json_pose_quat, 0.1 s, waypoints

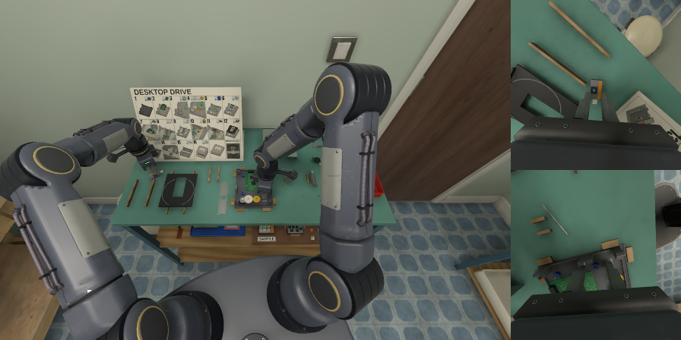R 419 -158 24, 0 0 -100, -91 42 0, 39. L 621 254 39, 0 1 -100, 94 34 0, 19. Base. Head -15 54. Camera 44 -18 724, 56 -15 -82, -26 -97 0
{"right": {"position": [0.419, -0.158, 0.024], "rotation": [0.000, 0.540, -0.842, 0.002], "gripper": 0.039}, "left": {"position": [0.621, 0.254, 0.039], "rotation": [0.002, -0.575, -0.818, -0.002], "gripper": 0.019}, "base": [0.000, 0.000, 0.000], "head": [-0.259, 0.950]}

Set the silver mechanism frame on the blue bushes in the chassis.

{"right": {"position": [0.419, -0.158, 0.039], "rotation": [0.002, 0.540, -0.842, -0.001]}, "left": {"rotation": [-0.001, -0.578, -0.816, -0.001], "gripper": 0.018}, "head": [-0.243, 0.949]}
